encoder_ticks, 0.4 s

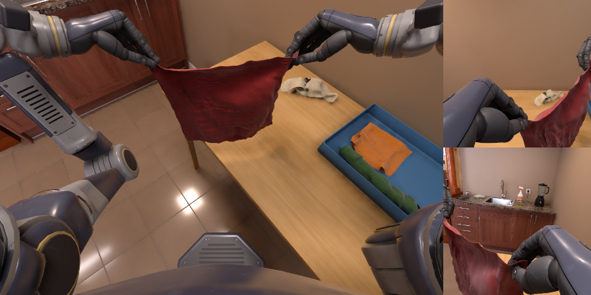R joints 79 99 -79 109 138 -39 -3, 455 -147 1262, 1 64 -77, 85 40 34, 0, tips 14 48 121, 22 55 125, 4 54 125, -13 49 121, -27 51 109. L joints 14 50 11 109 65 -115 11, 455 145 1262, 1 -64 -77, -85 40 -35, 0, tips 18 -44 125, 22 -53 126, 5 -43 124, -13 -47 122, -28 -49 110. Torso joints 677. Base. Head 0 60. Camera 100 -1 1521, 50 0 -87, 0 -100 0
2947,3179,1150,3283,3622,1602,2011,0,14,48,121,22,55,125,4,54,125,-13,49,121,-27,51,109,2210,2620,2175,3288,2782,744,2172,0,18,-44,125,22,-53,126,5,-43,124,-13,-47,122,-28,-49,110,677,0,0,2048,2048,2729

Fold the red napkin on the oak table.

2946,3158,1153,3259,3625,1576,1982,0,18,65,112,20,40,119,4,48,122,-13,49,121,-27,51,109,2229,2603,2128,3318,2798,776,2201,0,19,-72,110,20,-33,118,5,-39,121,-13,-48,122,-28,-50,110,677,0,0,2048,2048,2729
